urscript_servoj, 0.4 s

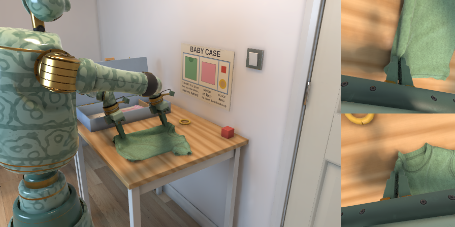R joints 83 -2 -98 56 -144 90 39, 591 -9 51, 26 -15 -95, -3 -99 15, 4. L joints 58 19 -85 119 74 -112 128, 358 -4 52, 24 -15 -96, -4 -99 15, 4. Torso joints 299. Base. Camera -121 -1056 592, 54 76 -36, 81 -58 0
servoj([1.4489, -0.0295, -1.7155, 0.9806, -2.5125, 1.5737, 0.6758]) # right
rq_move(245) # right
servoj([1.0080, 0.3294, -1.4787, 2.0698, 1.2838, -1.9603, 2.2385]) # left
rq_move(246) # left
set_torso([0.299])
set_base([0.000, 0.000, 0.0000])

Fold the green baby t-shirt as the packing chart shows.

servoj([1.4419, -0.1158, -1.7687, 0.8582, -2.4503, 1.5154, 0.6833]) # right
rq_move(241) # right
servoj([0.9743, 0.3946, -1.4770, 2.0877, 1.2242, -1.8920, 2.1739]) # left
rq_move(247) # left
set_base([0.000, 0.000, -0.0003])
